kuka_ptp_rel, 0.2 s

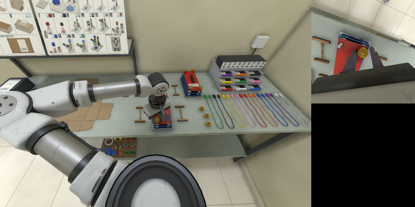R joints -70 104 87 139 78 81 -103, 555 -6 88, 0 0 -100, -56 83 0, 35. Torso joints 589. Base. Head 0 50. Camera 247 0 576, 64 0 -77, 0 -100 0

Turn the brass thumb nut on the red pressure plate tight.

PTP_REL {A1 -0.13, A2 1.55, A3 0.62, A4 0.11, A5 -0.47, A6 -1.67, A7 -22.53}
